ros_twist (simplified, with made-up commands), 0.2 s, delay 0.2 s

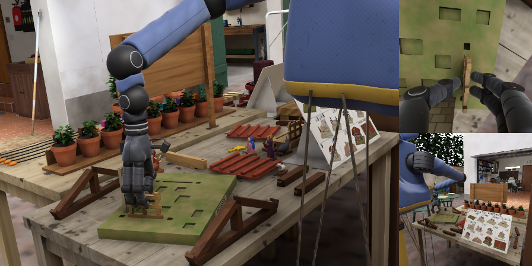R 559 237 85, -1 5 -100, -42 91 5, 18, tips 0 -21 176, 15 19 177, -15 19 178. Base. Camera -316 941 554, 66 -71 -26, -75 -66 -9

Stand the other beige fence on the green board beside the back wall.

twist: {linear: {x: -0.002, y: -0.003, z: 0.060}, angular: {x: 0.00, y: 0.00, z: 0.00}}
gripper: {position: 0.021}
thumb: {thumb_x: 0.000, thumb_y: 0.000, thumb_z: 0.000}
index: {index_x: 0.000, index_y: 0.000, index_z: 0.000}
middle: {middle_x: 0.000, middle_y: 0.000, middle_z: 0.000}
cmd_vel: {linear: {x: 0.000, y: 0.000}, angular: {z: 0.00}}
